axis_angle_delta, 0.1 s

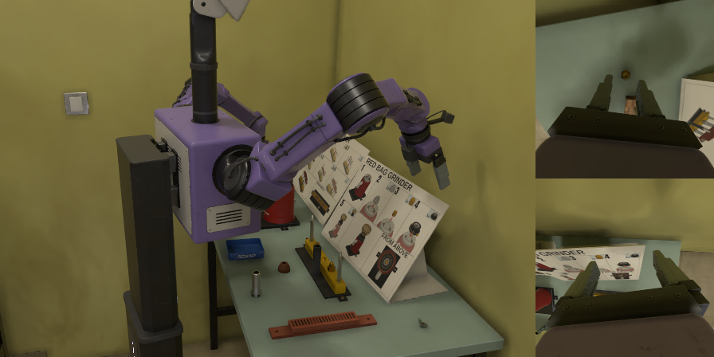R 567 -230 333, 44 1 -90, 3 -100 0, 94. L 481 660 65, 11 19 -98, 86 -51 0, 42. Base. Camera -346 -1210 814, 40 84 -36, 91 -42 1

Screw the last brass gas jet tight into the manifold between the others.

right position: 0.0 0.0 0.0
left position: 0.2 0.1 -0.7; rotation: -0.10 0.07 0.99 3.0
